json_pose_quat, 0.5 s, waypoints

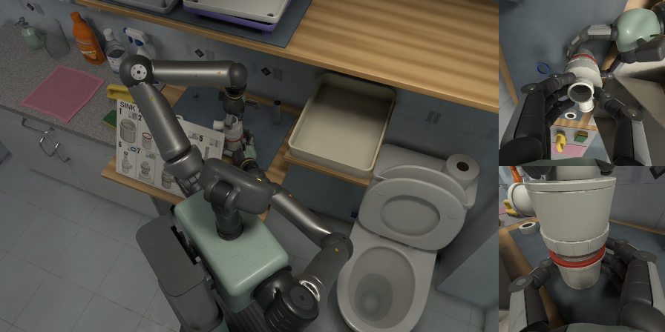R 331 445 46, 24 95 -21, 97 -25 1, 61, tips 0 -44 145, 23 38 147, 0 35 146, -23 34 146. L 330 449 160, -7 12 -99, -79 -61 -2, 35, tips 0 25 145, 23 -18 145, 0 -27 147, -23 -17 145. Base. Camera -128 -430 1339, 28 48 -83, 83 -56 -4
{"right": {"position": [0.331, 0.445, 0.046], "rotation": [0.382, -0.613, -0.480, -0.497], "gripper": 0.061, "thumb": [0.000, -0.044, 0.145], "index": [0.023, 0.038, 0.147], "middle": [0.000, 0.035, 0.146], "ring": [-0.023, 0.034, 0.146]}, "left": {"position": [0.330, 0.449, 0.160], "rotation": [0.041, -0.897, 0.437, 0.057], "gripper": 0.035, "thumb": [0.000, 0.025, 0.145], "index": [0.023, -0.018, 0.145], "middle": [0.000, -0.027, 0.147], "ring": [-0.023, -0.017, 0.145]}, "base": [0.000, 0.000, 0.000]}

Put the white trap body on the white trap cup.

{"right": {"gripper": 0.045, "thumb": [0.000, -0.015, 0.139], "index": [0.023, 0.019, 0.144], "middle": [0.000, 0.019, 0.143], "ring": [-0.023, 0.019, 0.143]}, "left": {"position": [0.328, 0.452, 0.156], "rotation": [0.028, -0.899, 0.437, 0.028], "gripper": 0.020, "thumb": [0.000, 0.017, 0.143], "middle": [0.000, -0.014, 0.143]}}
